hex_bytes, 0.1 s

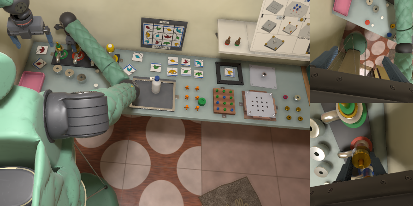R -387 1306 1074, 0 100 0, 7 0 100, 41. L -407 853 707, 0 100 0, 99 0 11, 110. Camera 2200, 5 88 48, 100 -6 0

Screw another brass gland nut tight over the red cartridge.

8027FD8068008008BA8948007FF800800800800000
